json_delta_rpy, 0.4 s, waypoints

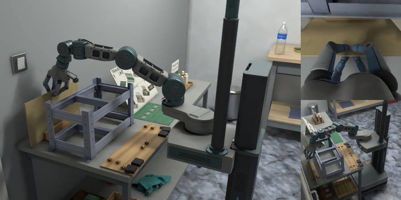R 803 130 228, 41 1 -91, 62 72 29, 17, tips 0 -17 157, 17 0 157, 0 18 158, -19 0 157. Base. Camera -263 1274 791, 38 -84 -38, -91 -42 1

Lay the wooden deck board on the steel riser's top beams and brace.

{"arm": {"position": {"x": -2.8, "y": 0.2, "z": 48.1}, "rotation": {"roll": 0.0, "pitch": -0.6, "yaw": 0.1}, "grip": 0.00, "thumb": {"thumb_x": 0.0, "thumb_y": 8.8, "thumb_z": -4.3}, "index": {"index_x": -11.8, "index_y": 0.0, "index_z": -5.9}, "middle": {"middle_x": 0.0, "middle_y": -14.8, "middle_z": -6.7}, "ring": {"ring_x": 13.0, "ring_y": 0.0, "ring_z": -6.4}}}
